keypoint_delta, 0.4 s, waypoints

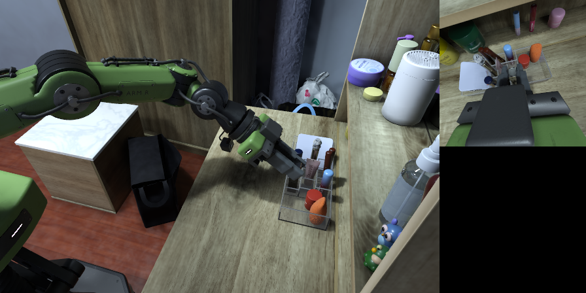R 141 445 421, 77 57 -30, -36 0 -93, 18. Camera 516, -2 67 74, 100 3 0

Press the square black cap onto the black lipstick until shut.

R501504501493500482506499516
